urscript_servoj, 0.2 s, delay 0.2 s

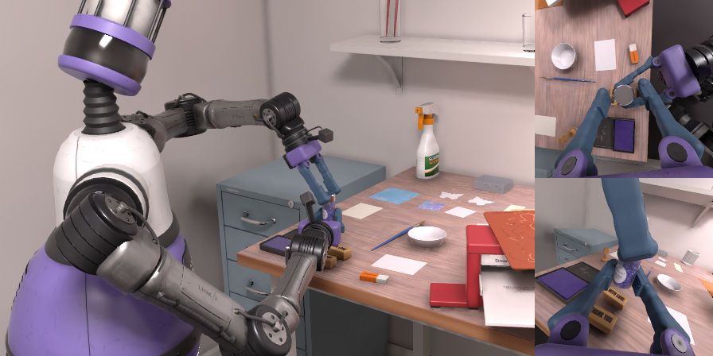R joints 43 -8 -69 74 -135 7 -8, 471 294 122, 34 94 0, 94 -34 0, 18. L joints 71 73 -64 125 -101 71 21, 468 289 179, 44 -25 -86, -50 -86 0, 44. Torso joints 158. Camera 249 -1396 769, 5 95 -31, 100 -7 -6
servoj([0.7422, -0.1345, -1.2078, 1.2925, -2.3564, 0.1210, -0.1365]) # right
rq_move(208) # right
servoj([1.2439, 1.2809, -1.1223, 2.1756, -1.7570, 1.2361, 0.3621]) # left
rq_move(142) # left
set_torso([0.158])

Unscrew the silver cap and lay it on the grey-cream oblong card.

servoj([0.7410, -0.1350, -1.2063, 1.2926, -2.3575, 0.1219, -0.1369]) # right
rq_move(255) # right
servoj([1.0928, 1.4754, -1.1325, 2.2954, -1.9325, 0.7717, 0.4146]) # left
